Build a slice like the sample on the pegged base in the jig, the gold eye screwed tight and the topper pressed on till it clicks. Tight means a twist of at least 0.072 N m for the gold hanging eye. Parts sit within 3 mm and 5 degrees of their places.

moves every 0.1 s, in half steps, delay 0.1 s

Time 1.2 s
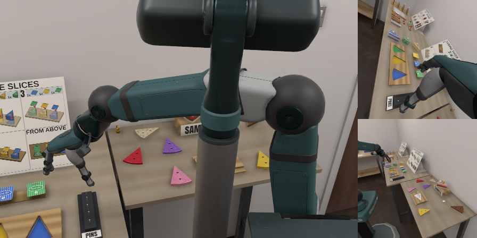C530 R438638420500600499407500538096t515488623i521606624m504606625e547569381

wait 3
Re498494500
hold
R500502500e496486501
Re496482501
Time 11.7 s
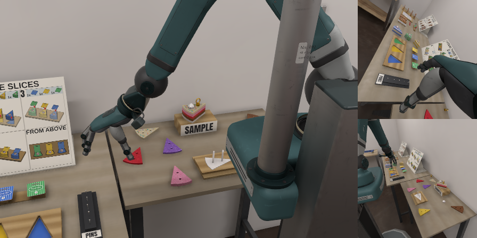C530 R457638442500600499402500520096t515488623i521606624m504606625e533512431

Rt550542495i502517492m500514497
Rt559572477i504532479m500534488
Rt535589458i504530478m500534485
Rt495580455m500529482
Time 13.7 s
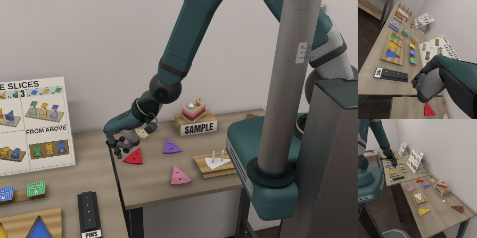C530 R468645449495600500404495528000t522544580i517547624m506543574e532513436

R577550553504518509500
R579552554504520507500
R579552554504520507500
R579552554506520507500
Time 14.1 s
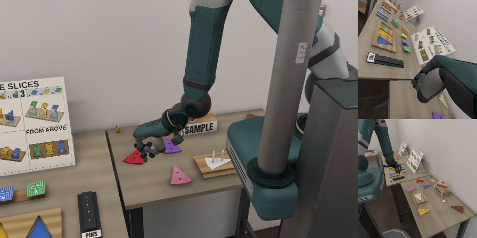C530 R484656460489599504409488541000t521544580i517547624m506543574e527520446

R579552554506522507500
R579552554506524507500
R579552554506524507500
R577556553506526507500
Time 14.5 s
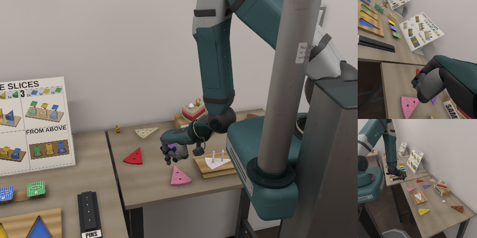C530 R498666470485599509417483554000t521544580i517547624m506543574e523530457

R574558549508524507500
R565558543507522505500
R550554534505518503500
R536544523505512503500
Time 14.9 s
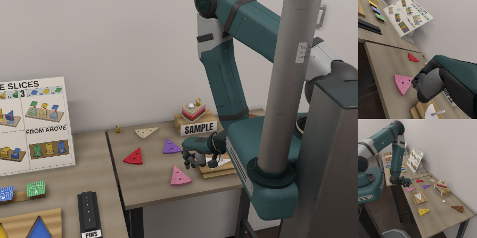C530 R513679480483597515429477566000t521544580i517547624m506543574e523549474

R524530515502508502500
R512514510
hold
hold
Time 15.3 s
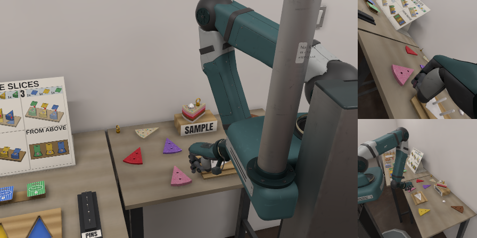C530 R517684483483597518432475569000t521544580i517547624m506543574e524558481

R500504500
R502520498
R501534496
R497530495500498500500
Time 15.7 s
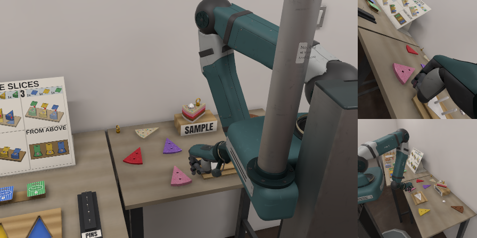C530 R517688483483597517432475569000t521544580i517547624m506543574e523563481

R490518492502494500500
R481508480502490500500
R473502469500488500500
R464500467500486500500
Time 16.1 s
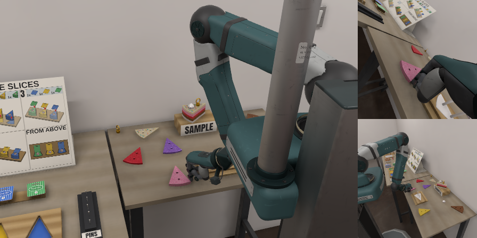C530 R513691479482597517428475564000t521544580i517547624m506543574e519566478

R459500472500486500500
R456500477500486502500
R455500481500488502500
R455500489500490502500
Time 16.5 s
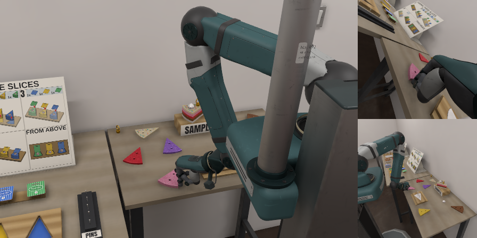C530 R504691474479597515421474556000t521544580i517547624m506543574e514565471

R460498494500492502500
R474494495500494500500
R489486498
R495474505500500500500
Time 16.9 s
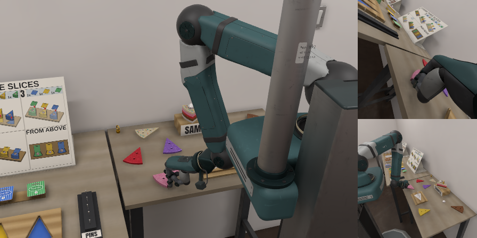C530 R498689473478597515419474553000t521544580i517547624m506543574e512562468

R488464519500502502500
R471466545501506504500
R456474571503510503500
R447482587503510503500
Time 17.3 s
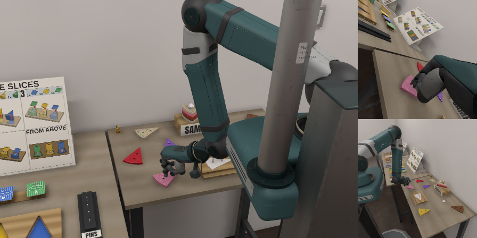C530 R492683482477596517422472556000t521544580i517547624m506543574e516553469

R446486592503510503500
R446492592503510503500
R445496594505508505500
R445502594505508505500
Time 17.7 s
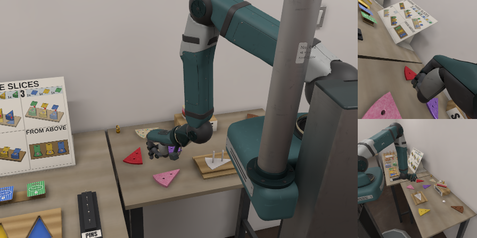C530 R479681502475595520427468560000t521544580i517547624m506543574e520552473

R446506592503506503500
R451510584503506503500
R459512573503504503500
R469508554503504503500
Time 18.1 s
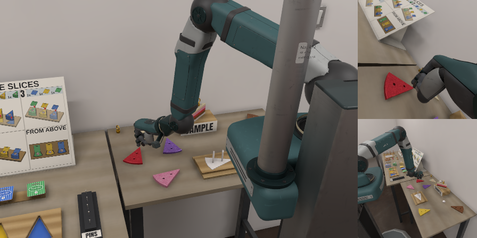C530 R469682518474594523430466563000t521544580i517547624m506543574e521556476

R479506537
R492504518
R499500506
hold
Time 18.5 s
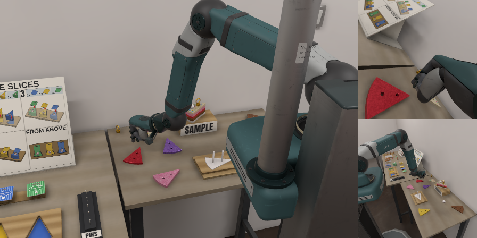C530 R465684525474593524432464564000t521544580i517547624m506543574e521561478

hold
R502520498502500500500
R505536497
R507536496
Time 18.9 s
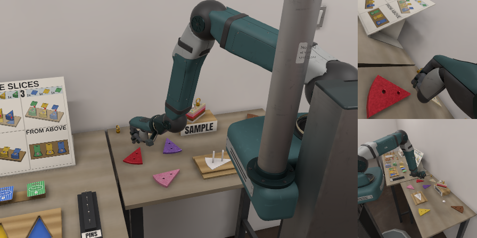C530 R465686525474593525431464563000t521544580i517547624m506543574e521562479

R509524494
R520512489
R530504487500502500500
R537500484498504498500
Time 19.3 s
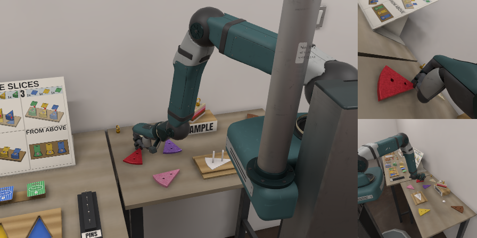C530 R469691523474593525432464564000t521544580i517547624m506543574e521567480

R541500481
R538500477
R531500475498500498500
R519496484
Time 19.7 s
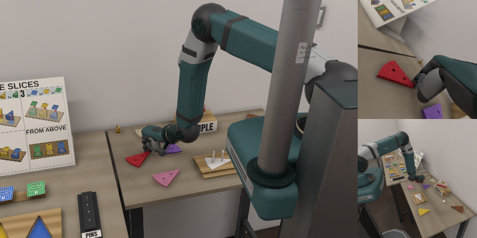C530 R477691519475594524432465565000t521544580i517547624m506543574e522565480

R509490494
R505478503500500500500
R503468512500502500500
R503466540500506502500
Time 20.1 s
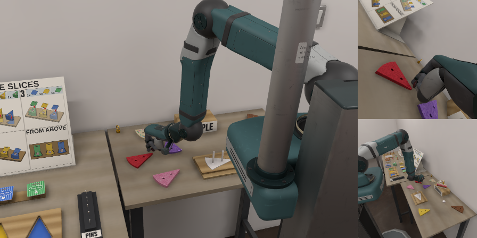C530 R479686519476594524433466566000t521544580i517547624m506543574e523560480

R505470571502510502500
R507478590502512502500
R509486598502514502500
R510494602503514503500
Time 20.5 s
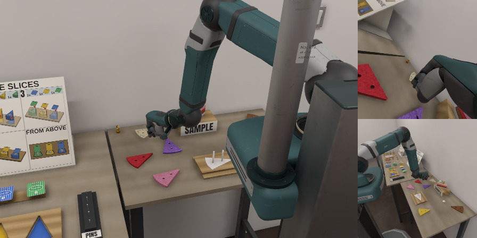C530 R480681537477593528439464571000t521544580i517547624m506543574e529558485

R510500602503514503500
R510508594502512502500
R509510580504508501500
R508510558504506501500
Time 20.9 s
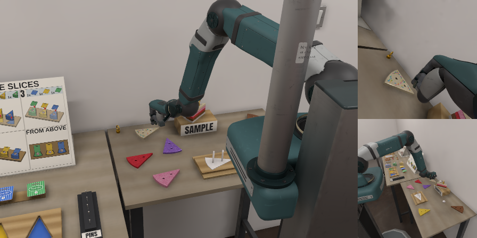C530 R481683557478592531446462575000t521544580i517547624m506543574e533565490

R506506538502504502500
R504502520
hold
R502500502500500500500
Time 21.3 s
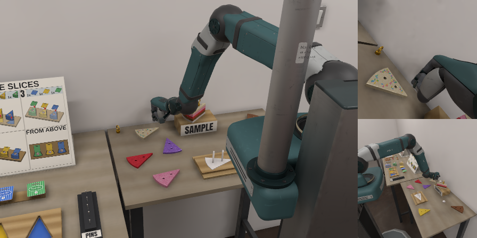C530 R482683562478592533448461576000t521544580i517547624m506543574e534568492

hold
R502504500
R503520497
R507534496498500498500
R507532494
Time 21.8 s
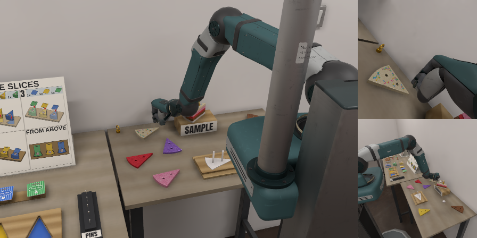C530 R482686562478592532448461576000t521544580i517547624m506543574e534570492

R506522490
R506512482
R509504477
R507492486
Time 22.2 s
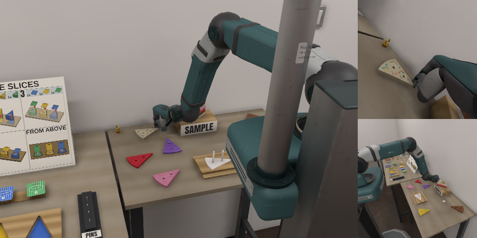C530 R484691558479592532448462576000t521544580i517547624m506543574e534572492

R503482497
R507464503
R511446502498502500500
R519424502498504500500
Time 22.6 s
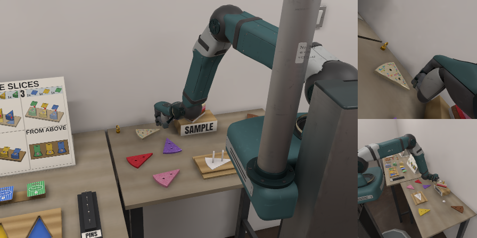C530 R485685558479592532448462577000t521544580i517547624m506543574e535568492

R529408504500504498500
R538400506500506498500
R546404506500508500500
R565418506498510500500
